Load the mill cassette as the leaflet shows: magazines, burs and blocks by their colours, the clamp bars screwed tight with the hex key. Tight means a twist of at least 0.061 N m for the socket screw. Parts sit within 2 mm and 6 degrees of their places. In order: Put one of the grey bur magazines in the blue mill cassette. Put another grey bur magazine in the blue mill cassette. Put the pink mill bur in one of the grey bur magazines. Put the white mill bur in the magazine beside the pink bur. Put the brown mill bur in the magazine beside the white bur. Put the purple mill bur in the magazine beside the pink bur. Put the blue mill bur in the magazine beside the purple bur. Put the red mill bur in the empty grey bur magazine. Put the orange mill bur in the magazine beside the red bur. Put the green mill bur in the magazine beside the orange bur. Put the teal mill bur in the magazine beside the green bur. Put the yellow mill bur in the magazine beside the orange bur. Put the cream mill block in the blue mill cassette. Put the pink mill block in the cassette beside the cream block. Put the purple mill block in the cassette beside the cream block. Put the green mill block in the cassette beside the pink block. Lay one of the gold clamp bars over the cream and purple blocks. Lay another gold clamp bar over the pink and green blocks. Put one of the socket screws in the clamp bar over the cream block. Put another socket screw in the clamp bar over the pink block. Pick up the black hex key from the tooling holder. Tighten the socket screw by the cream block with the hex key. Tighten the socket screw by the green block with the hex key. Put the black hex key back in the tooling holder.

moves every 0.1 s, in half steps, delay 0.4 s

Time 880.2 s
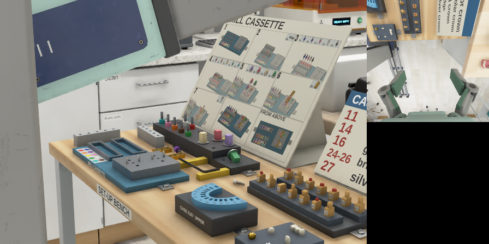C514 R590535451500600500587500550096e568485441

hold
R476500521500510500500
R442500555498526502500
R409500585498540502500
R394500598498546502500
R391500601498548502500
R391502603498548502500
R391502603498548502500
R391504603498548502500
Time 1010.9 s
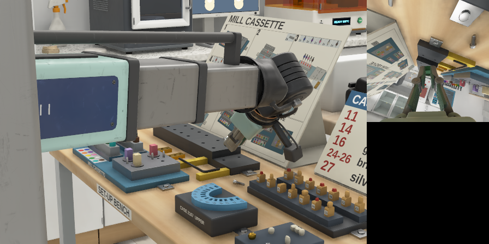C514 R525579530473563573438546436011e523541472

R479488530533436432500
R479490532535436432500
R479492532535436432500
R479492530537436432500
R479494529537438432500
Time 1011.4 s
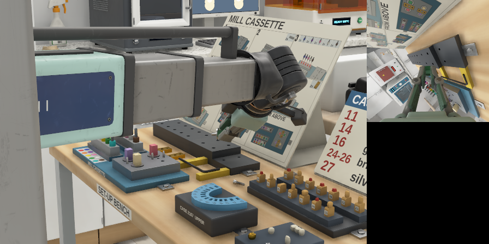C514 R521576536468561573503577437011e522540477

R479496529539438431500
R481498526539438431500
R485498524539438431500
R486500520541440431500
R488502517541440431500
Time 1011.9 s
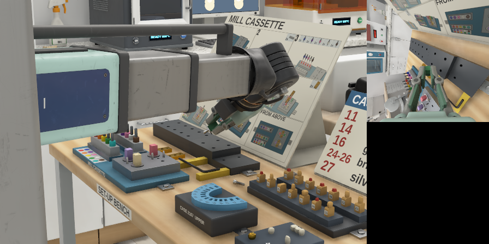C514 R517575542465559573560574470011e521540482

R491506513543442431500
R495506509539444435500
R496508504529460454500
R498510502515480474500
R500510500505494491500
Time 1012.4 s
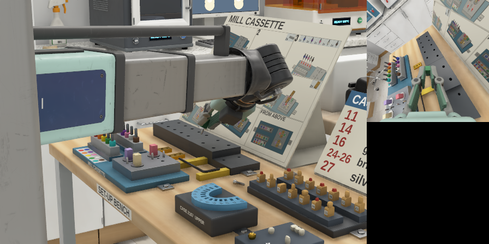C514 R513575547460556573591529528011e520541487

hold
hold
hold
R502504496506500503500
R503506494511500507500
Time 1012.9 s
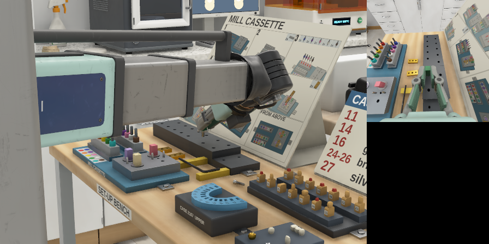C514 R513576548458554573587500549011e520543488

R503512494511500507500
R504512496
R502514498
R502512498
R500508500
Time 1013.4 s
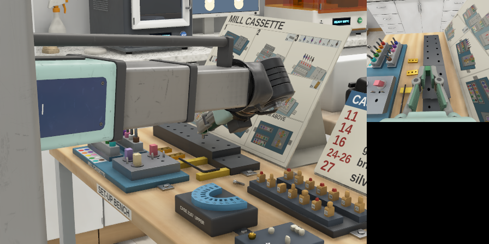C514 R513578547457550575587500549011e521547486

hold
hold
R500510500
R500518500
R500520500
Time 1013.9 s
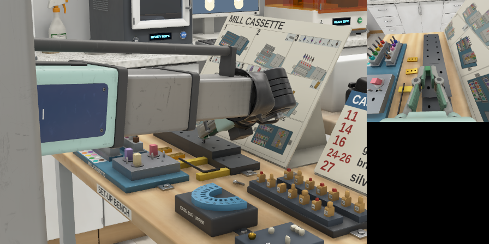C514 R514580547457549576587500549011e522549485

hold
hold
hold
R498508504
R498498504494500497500
R497496506489500493500
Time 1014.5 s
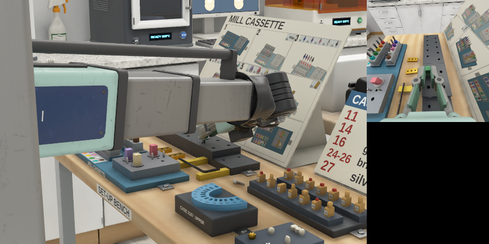C514 R514580547456547577587500549011e522550485

R495494509487500491500
R495498509
R496502504
hold
R500504500
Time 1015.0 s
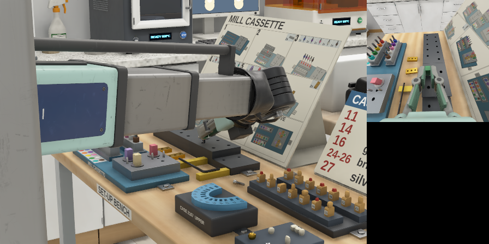C514 R513580548458552574587500549011e521547486

R500504500
hold
hold
hold
R500510500
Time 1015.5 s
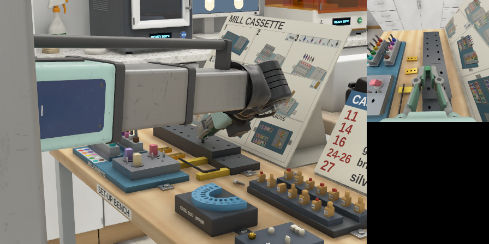C514 R513580548459554573587500549011e520547487

R500516500
R500516500
hold
hold
hold
R500502500498500500510
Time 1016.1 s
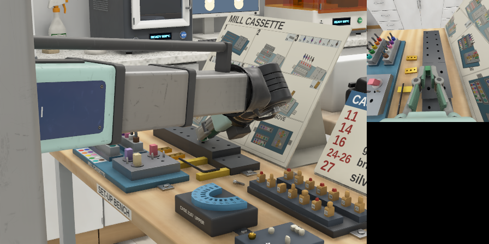C514 R513582548458554573587500549011e520549487

R500502500498500500509
hold
hold
R500496500
R500476500
R500458500498500496500
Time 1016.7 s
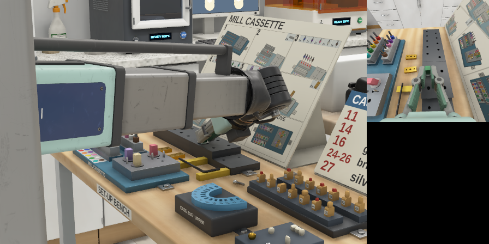C514 R513583548458554573587500549020e521549488

R498456502476498487500
R496470504453498473503
R495484511436500465503
R495494513429500460503
R494500515427500458500
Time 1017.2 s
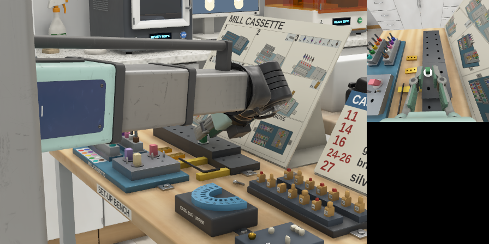C514 R513579548459556572587500549020e520543489

R494504515427500458500
R495510511427502458500
R499516506429502460500
R500532502449500472500
R500544502
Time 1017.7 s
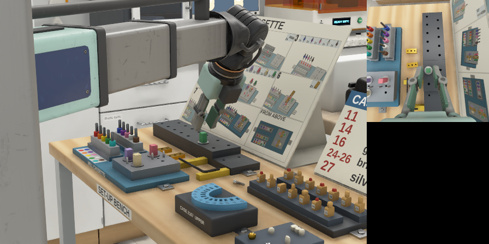C514 R512576550478590537586500550023e509524511

R500540500
hold
hold
hold
hold
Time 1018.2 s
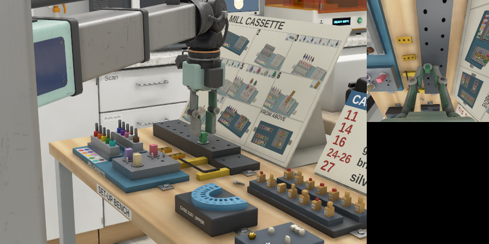C514 R511582551500600500587500550023e500526529

R500500500500500500477
hold
hold
hold
hold
hold
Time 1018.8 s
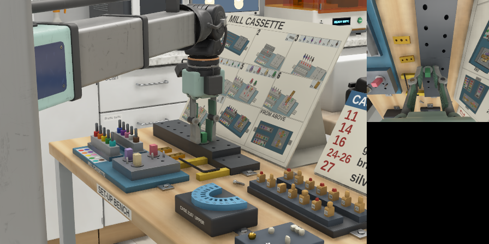C514 R511583551500600500587500550016e500527529

R500488500
R500468500
R486454481
R462454446
R438466412
R424480392
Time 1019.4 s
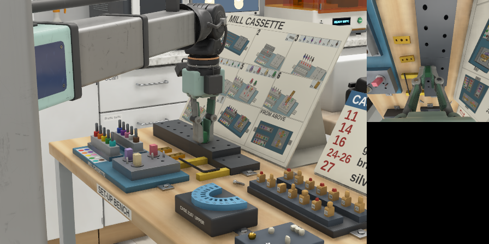C514 R511582551500600500587500550011e500525529

R421494388
R421508388
R435518409
R462526444
R485528477
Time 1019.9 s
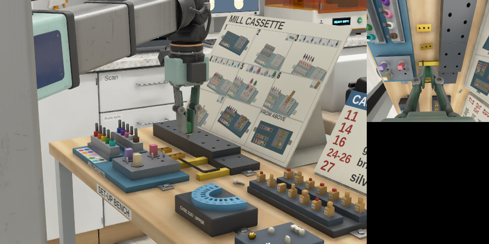C514 R499575534500600500587500550011e489520512

R498526496
R500518500
hold
hold
R500502500
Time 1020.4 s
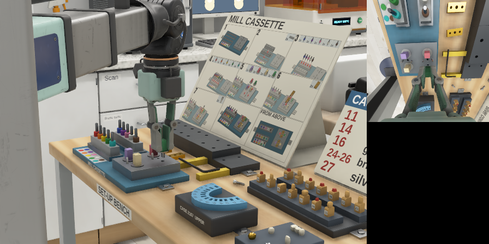C514 R491580522500600500587500550011e481524500

hold
hold
R500510500
R500518500
R500518500
hold
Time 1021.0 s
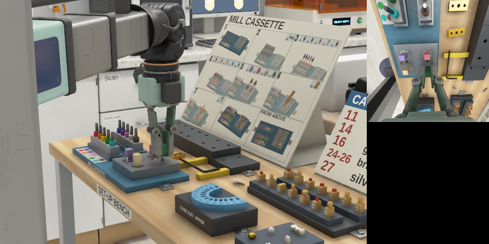C514 R491581522500600500587500550011e481525500

hold
hold
R500500500500500500511
hold
hold
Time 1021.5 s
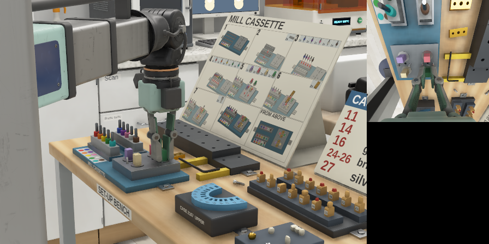C514 R491583522500600500587500550011e481527500

hold
R500484500
R500458500
R504446520500498500522
R512460555500494500500
R520486588500490500500
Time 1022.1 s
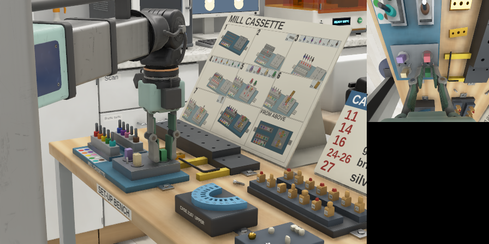C514 R491583522500600500587500550022e481527500

R524510606500490500500
R524530604500490500500
R521550596500490500500
R516552573500490500500
R509538543
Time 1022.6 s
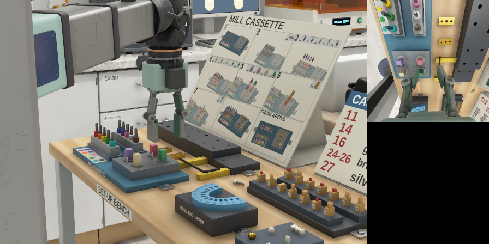C514 R493576532500600500585500553044e483521507

R504518516
hold
R500502500
hold
hold
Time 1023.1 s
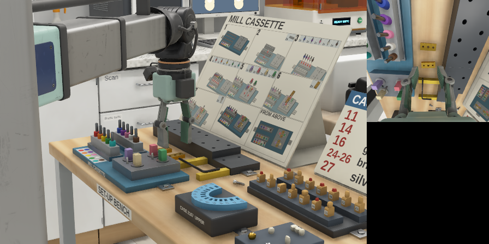C514 R497585549500600499581500558044e487528526

R500510500
R500520500500502500500
R500532500
R500538500
R500530500
hold
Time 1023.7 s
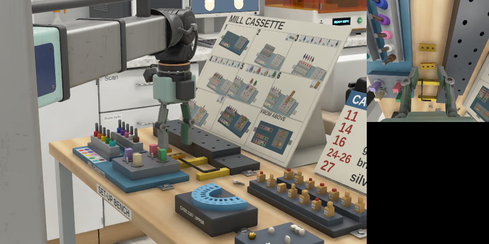C514 R497586549500600500581500558044e487530526

hold
hold
R500500500500500500486
hold
hold
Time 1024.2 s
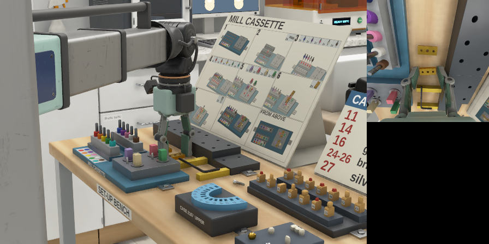C514 R497592549500600500582500558044e487534526

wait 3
R500496500500500500492
R500480500
R500456498
R490428485500502500500
R478412466500504500500
R459418442500506500500
